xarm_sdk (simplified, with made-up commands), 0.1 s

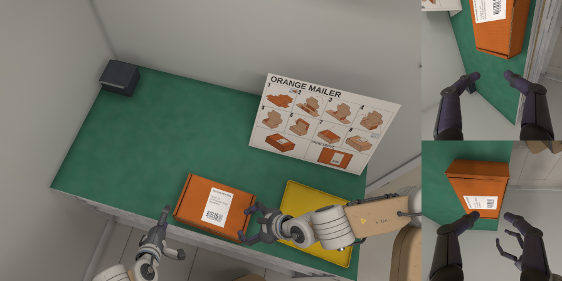R 400 -136 977, 38 39 -84, -75 66 -3, 45, tips 0 -31 146, 0 30 147. L 503 71 961, 61 -39 -69, -52 46 -72, 43, tips 0 31 146, 0 -29 146. Base. Camera 297 14 1896, 38 -16 -91, -38 -93 0
right.set_servo_cartesian([399.8, -136.0, 976.7, -178.1, 32.9, -130.3])
right.set_gripper_position(301)
right.move_thumb(0.0, -30.9, 146.2)
right.move_index(0.0, 30.4, 146.5)
left.set_servo_cartesian([502.8, 70.8, 960.6, -133.8, 4.2, -127.0])
left.set_gripper_position(292)
left.move_thumb(0.0, 30.5, 146.1)
left.move_index(0.0, -29.4, 146.2)
base.move(0.0, 0.0, 0.0)

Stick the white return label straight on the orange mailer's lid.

finish()
